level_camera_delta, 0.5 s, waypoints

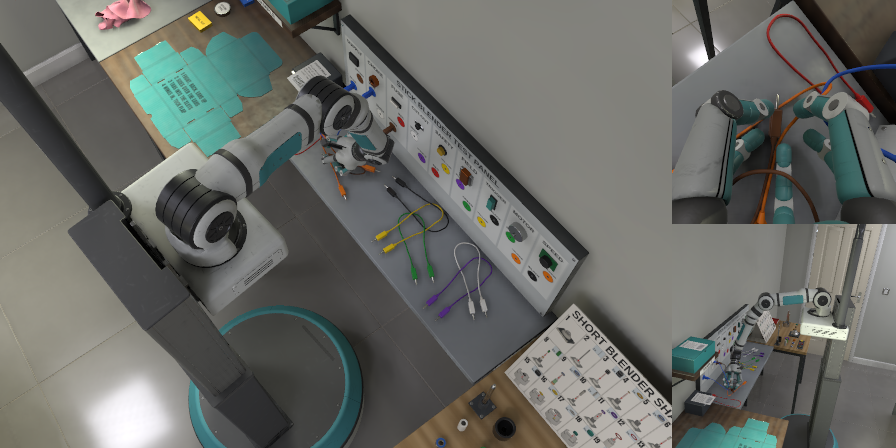R -122 1660 1084, -51 73 45, 80 22 56, 44, tips 0 -30 147, 28 -9 146, 17 24 146, -18 24 147, -29 -9 146. Base. Camera 1692, -6 89 45, 100 7 0

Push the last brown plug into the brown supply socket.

R510473484501499500501t500500500i500500500m500500500r500500499l500500500 B500500500
